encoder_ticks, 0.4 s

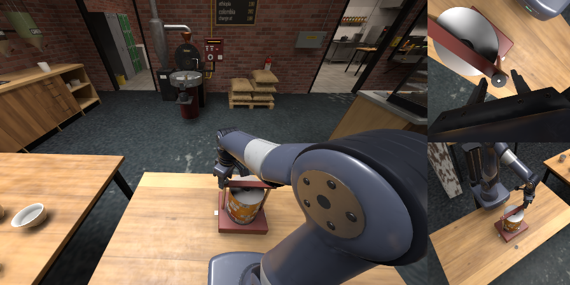R joints -20 12 102 0 67 145, 380 118 308, -1 0 -100, -82 57 1, 54. Torso joints 539. Base. Camera 25 156 815, 77 2 -64, 3 -100 0
1820,2189,3205,2049,2806,3695,54,539,0,0,2048

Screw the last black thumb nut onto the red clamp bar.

1819,2174,3188,2048,2836,3696,54,539,0,0,2048
